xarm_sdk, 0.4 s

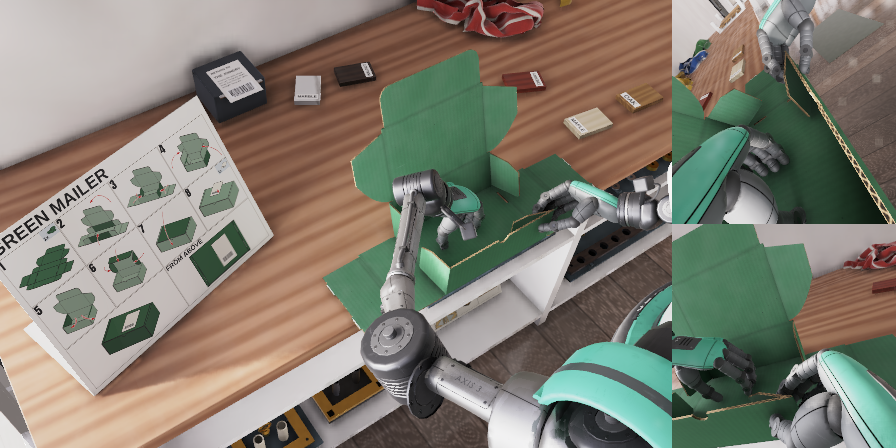R 369 -227 906, 37 76 -53, 90 -43 1, 11, tips 15 34 122, 20 59 124, 4 61 123, -13 60 122, -28 62 109. L 468 -118 867, 0 -1 -100, 8 100 -1, 50, tips 15 -16 124, 21 -81 126, 4 -81 125, -13 -82 121, -28 -85 109. Base. Camera 18 594 1924, 46 -42 -78, -68 -73 -1
right.set_servo_cartesian([369.2, -227.2, 905.7, 179.4, -58.1, 65.0])
right.set_gripper_position(95)
right.move_thumb(14.9, 34.5, 122.4)
right.move_index(20.3, 59.4, 123.9)
right.move_middle(4.2, 61.1, 123.4)
right.move_ring(-12.6, 60.3, 121.9)
right.move_little(-27.5, 62.3, 108.9)
left.set_servo_cartesian([468.1, -118.1, 867.4, -179.6, 0.2, 175.3])
left.set_gripper_position(440)
left.move_thumb(14.9, -16.3, 124.1)
left.move_index(20.7, -81.3, 125.7)
left.move_middle(3.8, -80.8, 125.3)
left.move_ring(-12.7, -82.3, 121.4)
left.move_little(-27.9, -84.6, 109.3)
base.move(0.0, 0.0, 0.0)

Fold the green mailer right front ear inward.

right.set_servo_cartesian([370.3, -251.5, 903.6, 180.2, -58.0, 60.1])
right.set_gripper_position(206)
right.move_thumb(15.0, 30.5, 122.6)
right.move_index(20.3, 68.2, 124.5)
right.move_middle(4.2, 67.2, 123.9)
right.move_ring(-12.6, 68.6, 121.9)
right.move_little(-28.1, 71.8, 108.9)
left.set_servo_cartesian([468.1, -114.2, 853.1, -180.1, -0.2, 175.2])
left.set_gripper_position(473)
left.move_thumb(15.1, -13.2, 124.5)
left.move_index(20.9, -81.4, 125.9)
left.move_middle(3.9, -80.7, 124.8)
left.move_ring(-12.7, -82.5, 121.4)
base.move(0.1, 0.0, 0.0)
